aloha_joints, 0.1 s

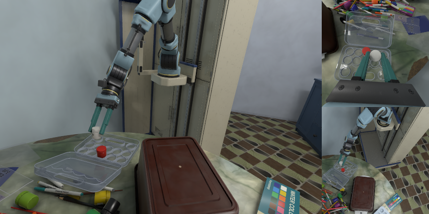R joints 40 42 -26 119 134 33 42, 508 -639 88, 51 -47 -72, -69 -73 -1, 33. Torso joints 631. Camera 1070 -707 415, -79 47 -39, 48 87 6
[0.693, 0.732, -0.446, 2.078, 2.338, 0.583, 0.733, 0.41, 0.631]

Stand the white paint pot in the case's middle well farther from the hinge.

[0.652, 0.764, -0.461, 2.137, 2.404, 0.705, 0.619, 0.31, 0.631]
